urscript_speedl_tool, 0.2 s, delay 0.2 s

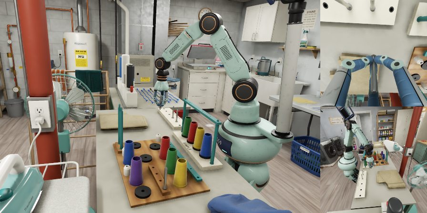R 23 373 1273, 0 100 -1, -19 -1 -98, 5, tips 0 -10 146, 8 5 147, -10 6 146. Base. Camera 525, 2 29 96, 100 -5 0

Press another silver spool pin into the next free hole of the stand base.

speedl(in_tool([0.031, -0.232, 0.024, -0.04, 0.00, 0.02]), a=5)
rq_move(255)
set_thumb([0.000, 0.000, 0.000])
set_index([0.000, 0.000, 0.000])
set_middle([0.000, 0.000, 0.000])
set_base([0.000, 0.000, 0.00])
